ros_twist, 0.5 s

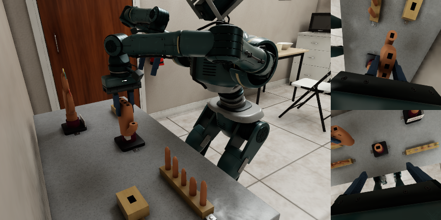R 344 -70 288, 32 0 -95, -1 -100 0, 110. L 515 106 212, 0 1 -100, 100 2 0, 34. Base. Camera 740 773 510, -45 -80 -40, -87 50 -3

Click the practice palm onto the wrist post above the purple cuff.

right_twist: {linear: {x: -0.089, y: -0.028, z: 0.142}, angular: {x: -0.01, y: -0.23, z: -0.01}}
right_gripper: {position: 0.110}
left_twist: {linear: {x: -0.053, y: -0.144, z: -0.019}, angular: {x: 0.00, y: 0.00, z: 0.00}}
left_gripper: {position: 0.000}
cmd_vel: {linear: {x: 0.000, y: 0.000}, angular: {z: 0.000}}
